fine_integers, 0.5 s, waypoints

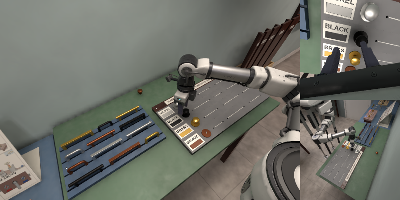R 628 -126 96, -1 0 -100, 44 -90 -1, 46. Base. Camera 310 203 613, 63 -32 -71, -53 -85 -8
62799,-12551,9627,-30522,-7103,193,4594,0,0,0

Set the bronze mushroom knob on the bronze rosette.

79738,-8538,9566,-27144,-15758,-64,4593,-1,-5,-2
